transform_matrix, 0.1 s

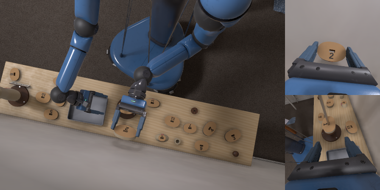R 498 8 118, -27 71 -65, 94 35 0, 74. L 519 178 416, 95 26 17, 28 -95 -14, 86. Base. Camera 447 206 1389, -7 -5 -100, -54 84 0
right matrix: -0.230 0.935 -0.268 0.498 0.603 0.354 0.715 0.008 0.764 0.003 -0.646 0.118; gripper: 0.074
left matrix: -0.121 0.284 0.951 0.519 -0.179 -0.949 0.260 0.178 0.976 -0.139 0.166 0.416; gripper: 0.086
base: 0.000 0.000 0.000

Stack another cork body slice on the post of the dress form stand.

right matrix: -0.230 0.935 -0.269 0.498 0.603 0.354 0.715 0.008 0.764 0.002 -0.645 0.118
left matrix: -0.015 0.366 0.930 0.508 -0.097 -0.927 0.363 0.188 0.995 -0.085 0.049 0.402; gripper: 0.069
